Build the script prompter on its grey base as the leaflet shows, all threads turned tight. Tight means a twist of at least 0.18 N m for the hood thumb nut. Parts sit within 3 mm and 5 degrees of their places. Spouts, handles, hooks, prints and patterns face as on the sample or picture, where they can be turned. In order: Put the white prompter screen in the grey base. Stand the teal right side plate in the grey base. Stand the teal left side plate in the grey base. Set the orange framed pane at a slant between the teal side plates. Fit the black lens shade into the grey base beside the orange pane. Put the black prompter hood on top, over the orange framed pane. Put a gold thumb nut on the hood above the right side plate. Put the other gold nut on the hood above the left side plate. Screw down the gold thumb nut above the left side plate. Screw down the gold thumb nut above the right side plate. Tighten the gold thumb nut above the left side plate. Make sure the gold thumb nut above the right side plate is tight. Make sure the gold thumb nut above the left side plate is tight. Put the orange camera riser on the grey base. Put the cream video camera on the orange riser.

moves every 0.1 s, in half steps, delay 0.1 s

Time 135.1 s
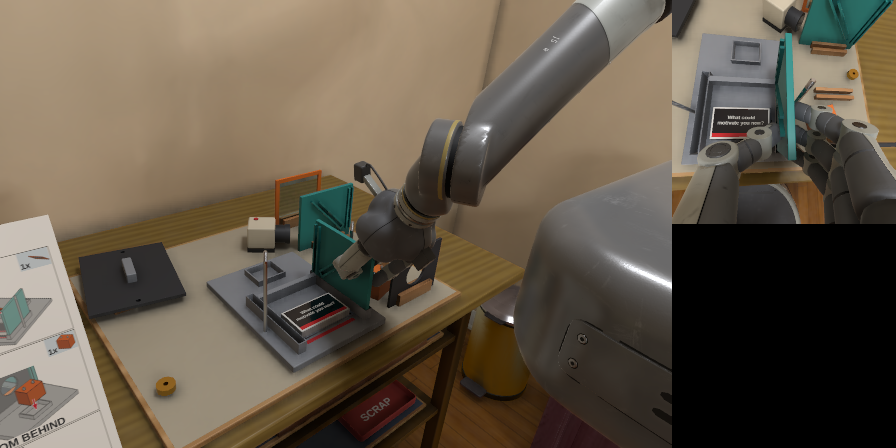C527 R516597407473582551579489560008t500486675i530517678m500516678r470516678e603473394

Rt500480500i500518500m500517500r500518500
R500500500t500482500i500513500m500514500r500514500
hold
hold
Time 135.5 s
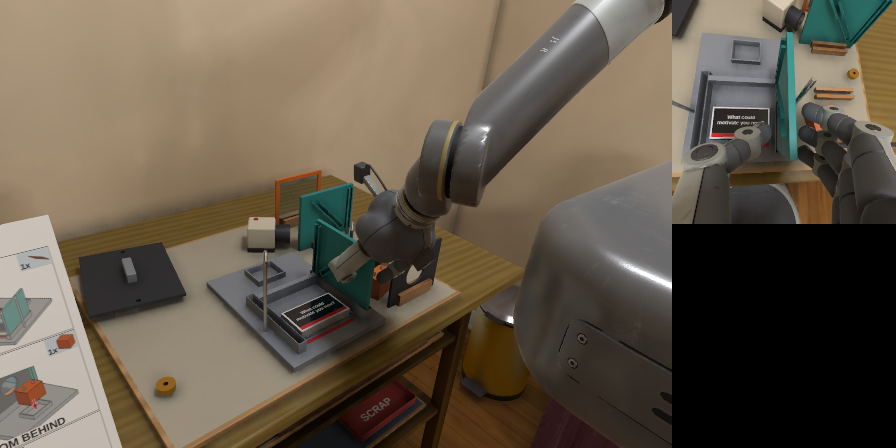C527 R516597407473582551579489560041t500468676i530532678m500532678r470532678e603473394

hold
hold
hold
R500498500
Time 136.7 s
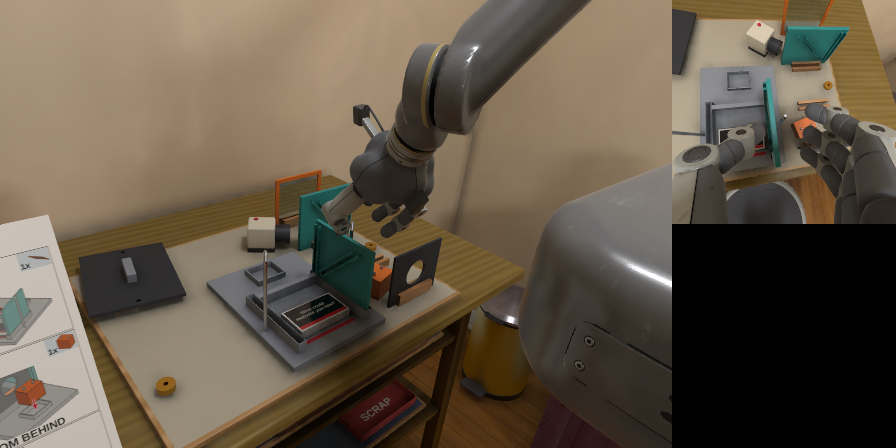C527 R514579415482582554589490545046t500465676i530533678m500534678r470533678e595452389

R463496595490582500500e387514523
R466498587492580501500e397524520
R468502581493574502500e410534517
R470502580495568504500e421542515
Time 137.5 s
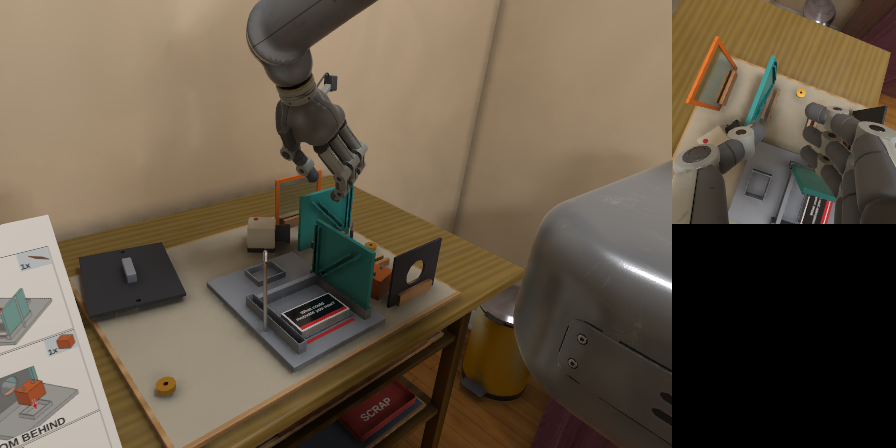C527 R500578453531589533581493442046t500465676i530533678m500534678r470533678e556465396

R482510554499534504500
R489508537500520503500
R497504518502508501500
R501500506
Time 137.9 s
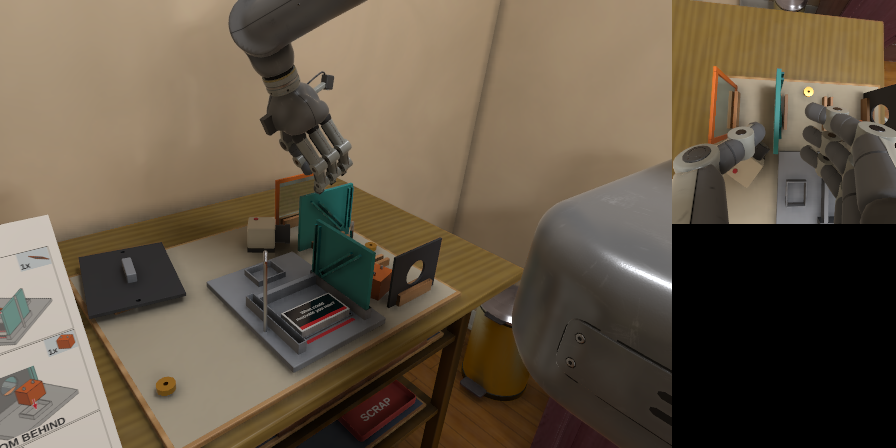C527 R496580465536591522562494422046t500465676i530533678m500534678r470533678e544477397

hold
hold
R500516500t500505500i500496500m500495500r500496500
R500532500
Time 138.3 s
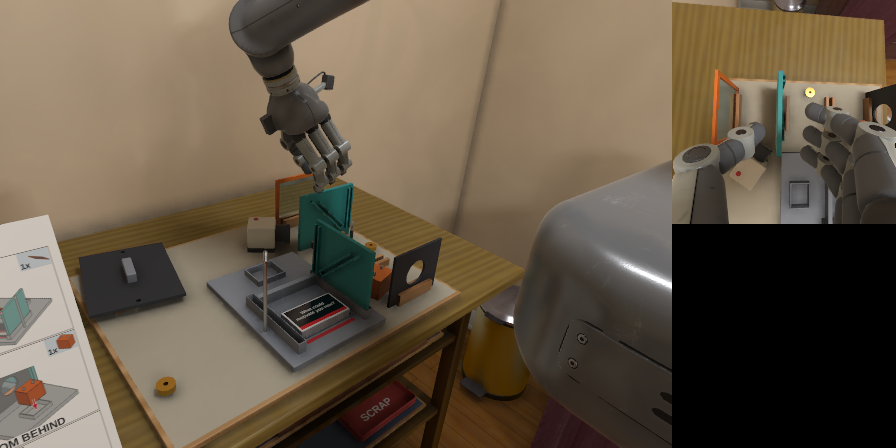C527 R496580465536591522563494422046t500465676i530533678m500534678r470533678e544478397

R500540500i500496500m500495500r500496500
R499540502t500504500i500496500m500495500r500496500
R500540500t500504500i500496500m500495500r500496500
R502540501t500504500i500496500m500495500r500496500
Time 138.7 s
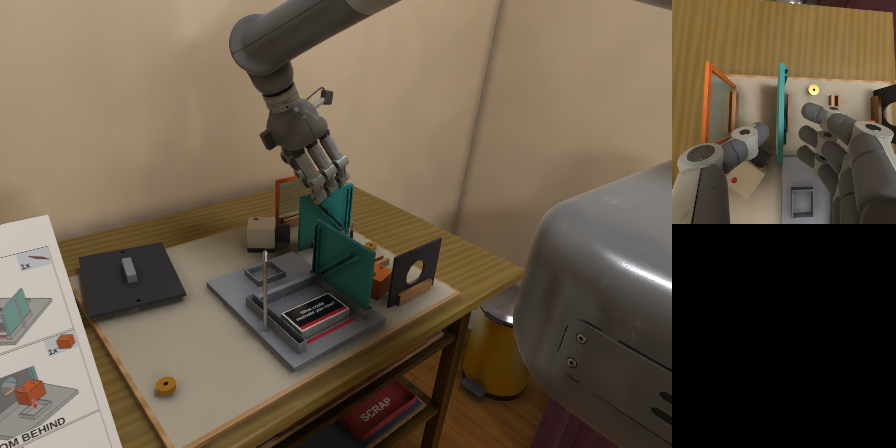C527 R496589465536591522563494422034t500470676i530528678m500527678r470528678e542483398

R502536501t500504500i500496500m500495500r500496500
R500530500t500504500i500496500m500495500r500496500
R498518499t500504500i500496500m500495500r500496500
Rt500504500i500496500m500495500r500496500
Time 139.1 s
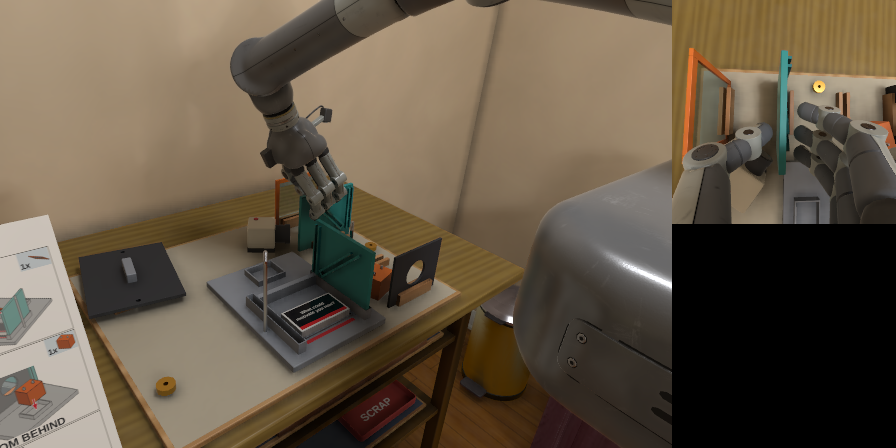C527 R496597465536591522563494422023t500475675i530523678m500521678r470523678e541488398

Rt500504500i500496500m500495500r500496500
Rt500504500i500496500m500495500r500496500
Rt500504500i500496500m500495500r500496500
Rt500504500i500496500m500495500r500496500
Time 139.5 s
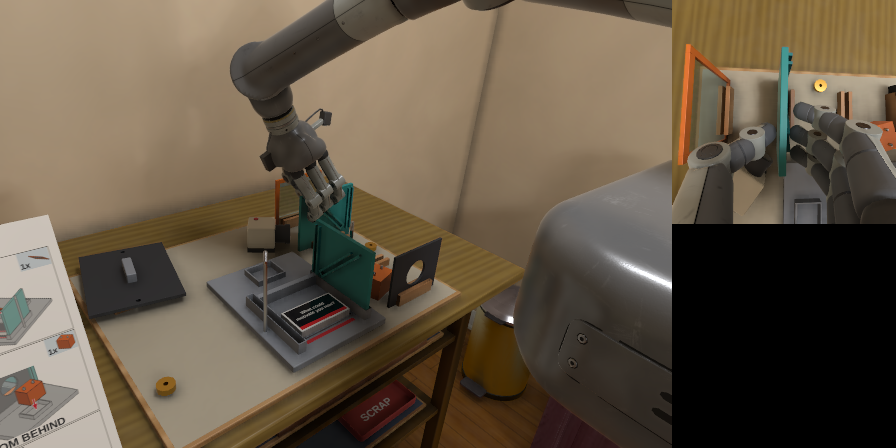C527 R496597466536590522563494422013t500479675i530518678m500515678r470519678e541488398

Rt500501501i500496501m500499500r500496501
Rt500499500i500496500r500496500
Ri500495500m500500499r500495500
Ri500495500r500495500
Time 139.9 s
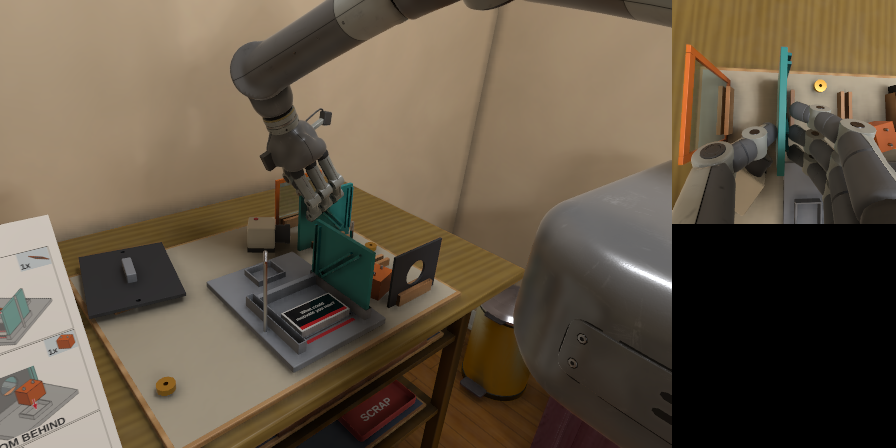C527 R496597466536591522563494422011t500480676i530514678m500514679r470515678e541488398

Ri500495500r500495500
Ri500495500r500495500
Rt500510496i500496498m500495498r500496498
Rt500521491i500491495m500489496r500492495
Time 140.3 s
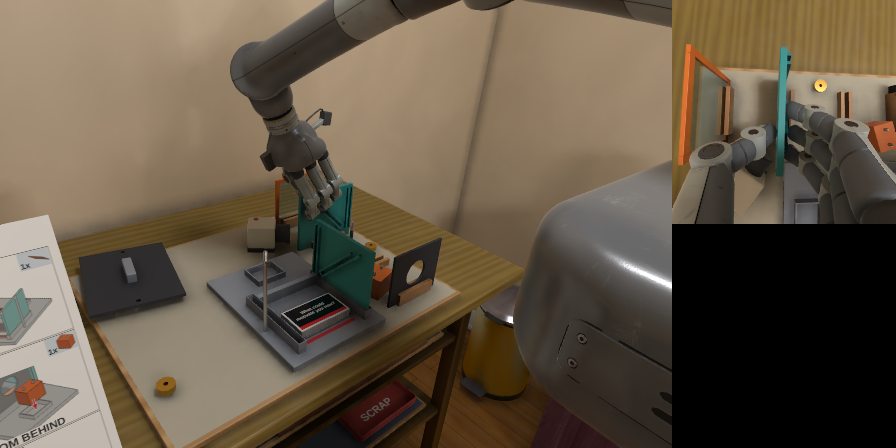C527 R496597466536591522563494422012t500479676i530508678m500514678r470508678e541488398

Rt500529486i500487493m500485494r500488493
Rt500526487r500487494
Rm500485494
hold
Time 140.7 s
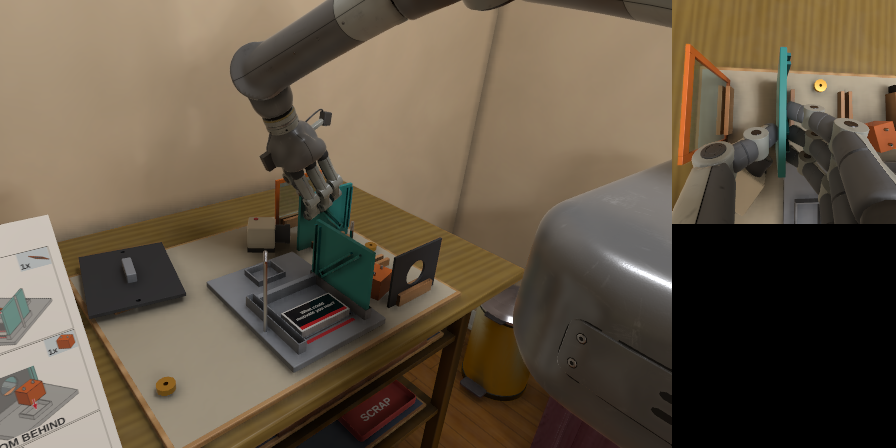C527 R496597465536591522563494422007t500483675i530508677m500513677r470508677e541488398

hold
R500476500e509488502
R500450500500498500500e517468500
R499424494500488500500e526442499
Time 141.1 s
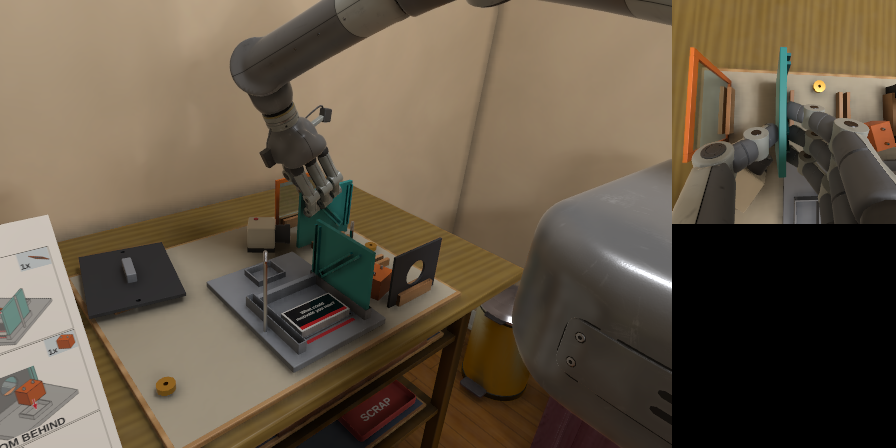C527 R496592466536591523563494423007t500483674i530508677m500513677r470508677e543484398

R501408486500478500500e537422498
R497398470500468500500e549406492
R497404450500462500500e554404485
R496420429500456500500e559408479
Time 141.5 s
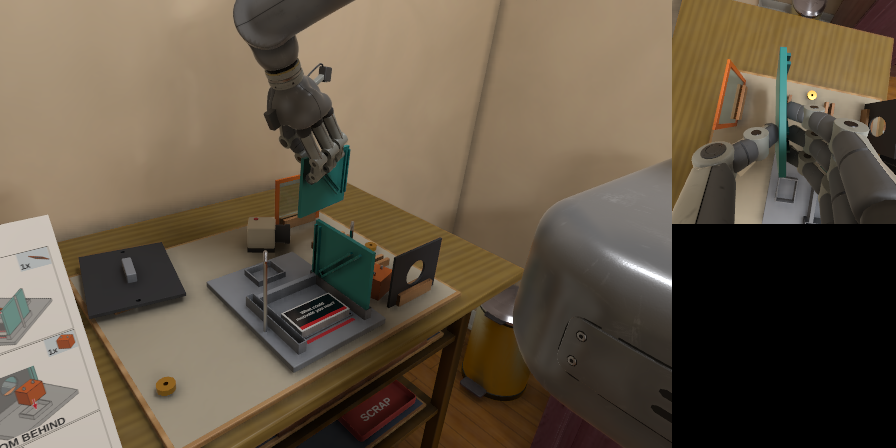C527 R495571459529591531579495439007t500483674i530508677m500513677r470508677e553465396

R492436414498452499500e557418475
R492454401500450497500e554432475
R491470396498448499500
R491484393498446499500
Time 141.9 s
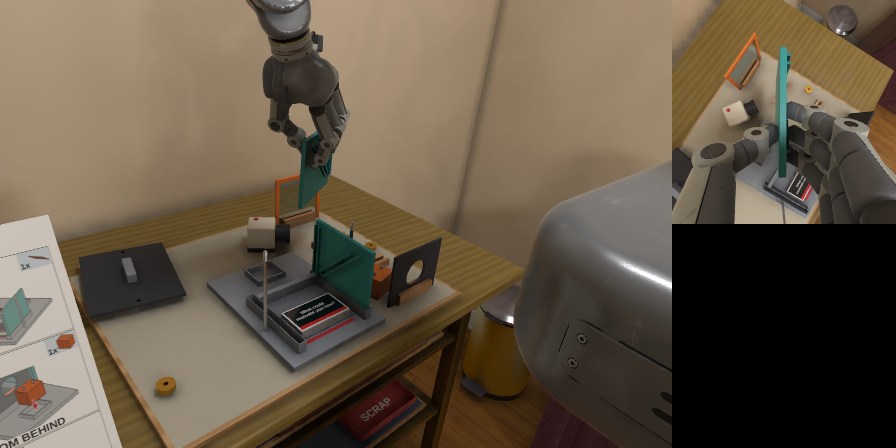C527 R493560438516590540596495474007t500483674i530508677m500513677r470508677e566449390

R492494391498446499500e543468483
R492502391498446499500e543482490
R493510394498446499500e538492493
R491520396498448499500e528502499
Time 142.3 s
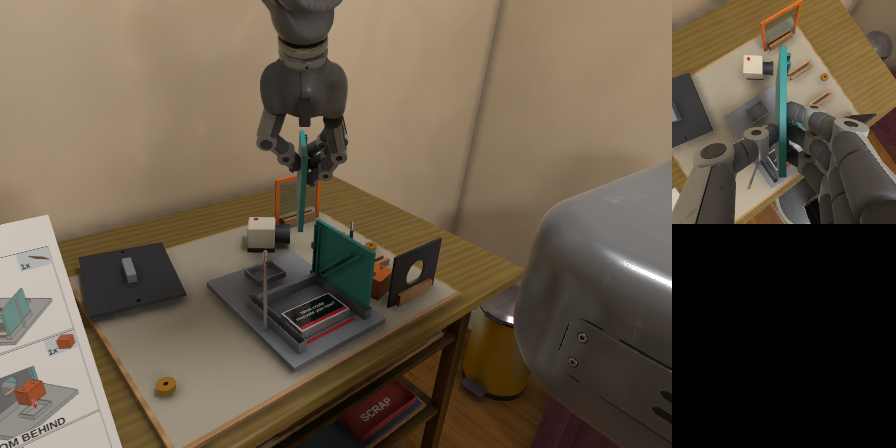C527 R491560415499590543599494516007t500483674i530508677m500513677r470508677e574444387

R492532398499450502500t500524488m500484493e522514507
R492548408499452502500e511534518
R495566421498456499500e503554530
R497580445498462499500e501570536
